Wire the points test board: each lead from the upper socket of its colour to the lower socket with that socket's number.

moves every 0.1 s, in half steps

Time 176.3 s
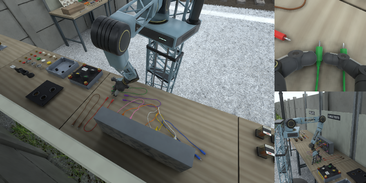C552 R443710422434575512509493599009t500482658i530625657m500514660r470626656e475557361

Rm500495500
Rm500495500
Rm500495500
R500500500t500504498i500499501m500496497r500497502
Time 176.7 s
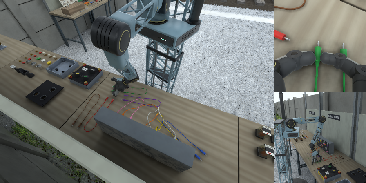C552 R443710422434575512509493599007t500479658i530625657m500509661r470626656e475557361

R502494501t500511495i500496503m500487491r500493506
R503486500t500517491i500492506m500480485e501488498
R507476498t500517490i500492507m500477483r500493506e508478496
R511468499t500518490i500492506m500475483r500492506e508468496
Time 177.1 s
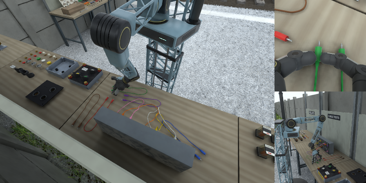C552 R444706422434575511510494599006t500480659i530618663m500510660r470619661e475554361

R513458500t500516491i500492506m500479486r500492506e508462499
R513456500t500512494i500491507m500484491r500492506e508456499
R507470498t500509495i500495503m500487493r500492505e507472500
Rr500492505e503488500
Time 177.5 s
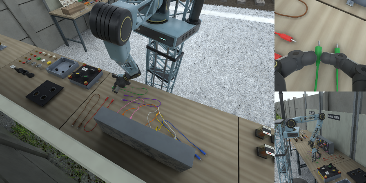C552 R446699421434575510510495599006t500481659i530607671m500510661r470610668e477546361

Rm500487492r500492505
Ri500497502r500492505
R501498498i500495503r500492505
R512482481r500492504
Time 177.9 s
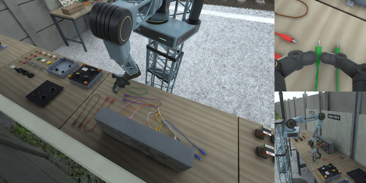C552 R446698421434574510510495599006t500481659i530603673m500510661r470601674e477546361

R525464461i500498501r500494503
R541452443498502499500e560426488
R554450433i500499500r500497501e578424487
R562450426500498500500t500510494m500486491
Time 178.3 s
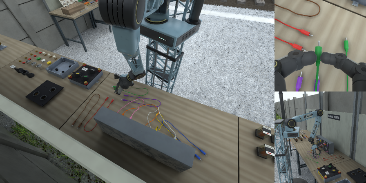C552 R455688408434575510510496599006t500481659i530601674m500510661r470595676e489532358

R566452427502494501500i500498501
R569454432502490501500i500497501
R573456435500486500500t500511493i500497501m500483489e588440500
R574458436501484498500t500513492i500497501m500481487
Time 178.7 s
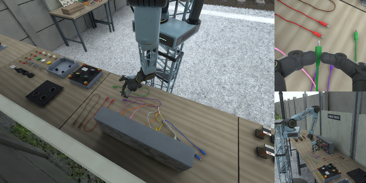C552 R470678393434575505502495600006t500481659i530598675m500510661r470594676e507518358

R576460437503484500500i500496502m500482488
R579462437502482501500t500509495i500495502m500487492r500498501
R580464438502480501500r500499501
R583466440500480500500i500498500
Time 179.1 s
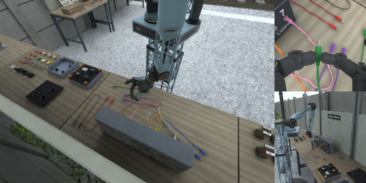C552 R487670380433574497488493599006t500481659i530593677m500510661r470593677e524507360

R583470440500478500500r500501500e572462518
R583474440502476501500e571470516
R586478440502476501500t500510494i500502500m500486491r500501499e565476517
R586484440502474501500e559482515
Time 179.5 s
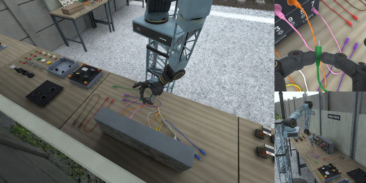C552 R506665367434574486471492595006t500481659i530594676m500510661r470594677e539500364

R586490440503472500500t500511493m500483489e556490513
R584498436501470498500t500510494i500499500m500486491r500499500
R583508435500468500500t500511493m500483489r500499500
R575522432502466501500t500513492m500481487r500501500
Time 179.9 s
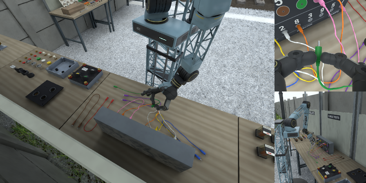C552 R524666353439574473450490586006t500481659i530594677m500510661r470593676e550499365

R568534431502464501500t500515491m500478485r500501500
R554552430502462501500t500516490i500501500m500476483
R536564430500462500500t500518489m500474481
R518574431500466500500
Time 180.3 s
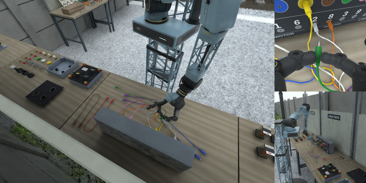C552 R535677337447574459429488570005t500481659i530595676m500510661r470594676e557509361

R503578434500468500500e505576471
R489576441500472500500e493574472
R478566450500478500500
R474552458500486500500
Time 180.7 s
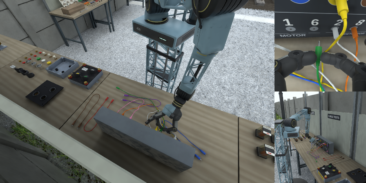C552 R533692324454574450418486556005t500481659i530595676m500510661r470594676e556525356

R476538466
R486522482498498499500
Ri500499500m500475483
R497500500t500514492i500497501m500480487r500497501
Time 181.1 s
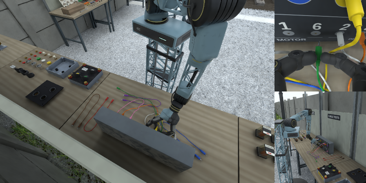C552 R531696321455574449417487555005t500482659i530594677m500510661r470595676e554530354

Rt500511494i500496502m500485491r500495502
Rt500510495i500498501m500485492r500497501
Ri500501500r500499500
R500500500t500510494i500502499r500501500
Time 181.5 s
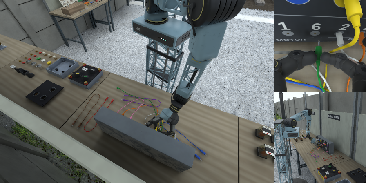C552 R530696321455574449417487555005t500482659i530592678m500510662r470593677e553530354

R500500497
R498500493
R496500489
R496500489
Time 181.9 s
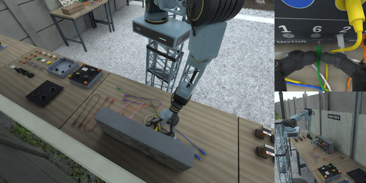C552 R530696319455574449417487555005t500482659i530593677m500510662r470595676e553530354

R496500489t500513493i500501499m500481488r500499500
R496500489t500514491m500479486
R494500491t500516490m500476484
R493500492t500517489m500474482r500499500
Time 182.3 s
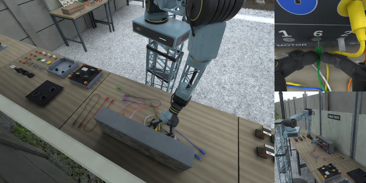C552 R529696317455574449417487555005t500482659i530594676m500511662r470595676e552530353

R495500494501500498500t500519488m500472480
R495500494500506500500
R494500495499508502500
R496500495499506502500
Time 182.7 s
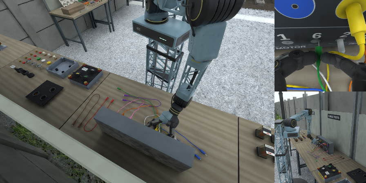C552 R528696317453573451419487558005t500482659i530594676m500511662r470595676e552530353

R500500500500496500500
R500500500501492498500
hold
R500500500500500500500
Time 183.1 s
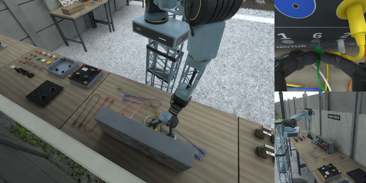C552 R529696317455574450418487556005t500482660i530594676m500511662r470595676e552530353

hold
hold
R504502501502496501500t500518488i500500501m500473481
R508504503502496504500t500515491i500497502m500478486r500496502
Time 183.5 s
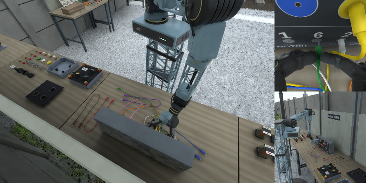C552 R529696317455574450417486555005t500482660i530595676m500511662r470595676e552530353

R512504504504496505500t500512493m500483489
R512502504504498505500t500511494i500498501m500484491r500497502
Ri500500499r500499501
R500500503i500502499
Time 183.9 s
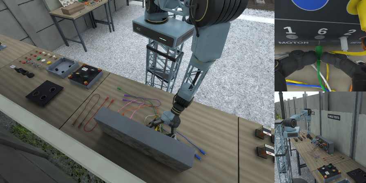C552 R531697318453573451417483553005t500482660i530592677m500511662r470594677e556531354

Rr500501500
hold
hold
R498500499
R495498496
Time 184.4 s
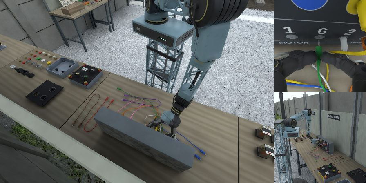C552 R531697317453573451417483553005t500482660i530594677m500511662r470595677e556531354

R495498494
R494500491
R496500492
R495500494t500511493m500483489r500500499
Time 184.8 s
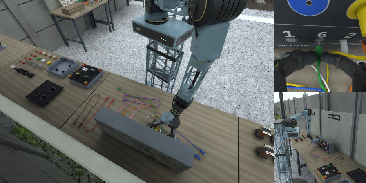C552 R530696316453573451417483554005t500482660i530594677m500511662r470595677e555531354

R495500494500504500500t500513492m500480487
R495500494500508500500t500515491m500478485
Rt500516490m500475483
Rt500518489m500473481
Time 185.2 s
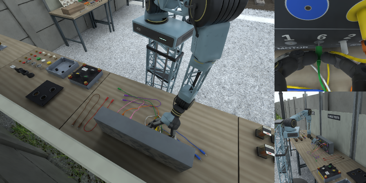C552 R530696315451573453419483556005t500482660i530594677m500511662r470595676e555531354

R496500499t500519487m500471478
Rr500499501
R496500499499502502500t500520487m500470478
R492498497499504502500t500520486m500469476
R489498494t500521486
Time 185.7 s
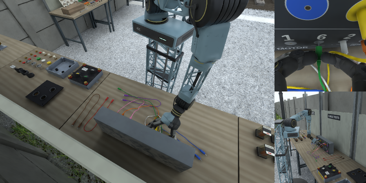C552 R530696315451573453420483557005t500483660i530594677m500511662r470595676e555531354

R489498491500504500500
R489498491i500501500m500469476
Rt500515490i500508496m500476483r500507496
Rt500506495i500519490m500492492r500519489
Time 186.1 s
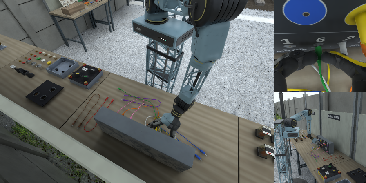C552 R529696314450573454421483558005t500483659i530596676m500511663r470596676e555530354

Rt500499498i500528482m500504497r500522486
Rt500498498m500506497r500521486
Rm500506498r500519486
Rt500497500m500506499r500510492
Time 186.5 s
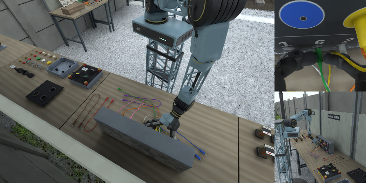C552 R528696314450573454421483559011t500482657i530621660m500516660r470620660e554531354

Ri500503497m500504500r500505496
Ri500503497
R502502504500498500500t500499501
R504504508500496500500i500504496m500500501
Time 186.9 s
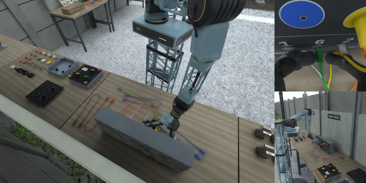C552 R528696314450573453421483558016t500480657i530622660m500519659r470625656e554531354

R507508513501496498500t500500501m500499501
R508510516501496498500t500502500i500503497
R506514515501496498500t500505500m500496500
R504514511503496500500m500495500
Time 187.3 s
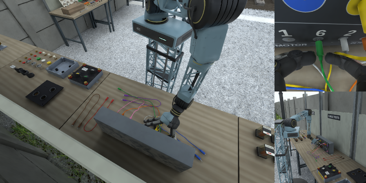C552 R530699317452574452419483555014t500481658i530621660m500518660r470625656e554532353

R501510506t500504500m500495500
R499504502500498500500t500504500m500495500
Rm500495500
Rt500504500m500495500
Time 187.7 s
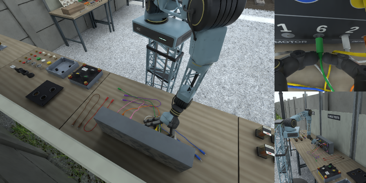C552 R530700318453574452418483554004t500485658i530621660m500513660r470625656e554533353

Rt500501499m500496498r500499501
Rt500508495i500500499m500486492r500494505
Rt500514491i500497503m500478485r500493506
R498500499t500516489i500494505m500475482r500493506
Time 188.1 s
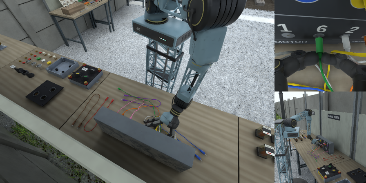C552 R530700317453574452418483554000t500486658i530618663m500510659r470621660e554533353

R496500495t500517489i500493505m500475482r500492506
R493500492t500517489i500493505m500474482r500492506
R492502491i500494504r500492506
R490502487i500493504r500492505
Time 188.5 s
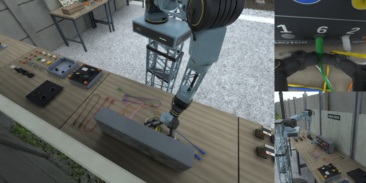C552 R530700317453574452418483554000t500487657i530611668m500509658r470614666e554534353

R488502483i500493504r500492505
R486502482i500493504r500492505
R486502482i500493504r500492505e500500500
R486500482i500494503m500475484r500492505
